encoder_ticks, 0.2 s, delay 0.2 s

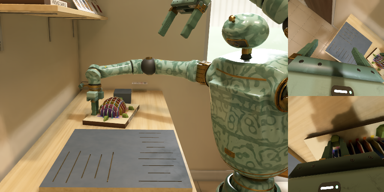R joints 109 61 -105 52 -111 98 -3, 568 -574 38, 1 0 -100, -60 -80 -1, 24. L joints 154 22 -86 80 150 -129 106, 522 107 473, 53 0 -85, 0 -100 0, 110. Torso joints 200. Base. Camera 916 752 490, -42 -87 -26, -90 43 2
3289,2739,852,2645,783,3167,2017,24,3797,2302,1069,2959,3756,579,3256,110,200,0,0,2048

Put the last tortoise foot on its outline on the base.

3288,2736,851,2639,785,3171,2009,37,3797,2302,1069,2959,3756,579,3256,110,200,0,0,2048
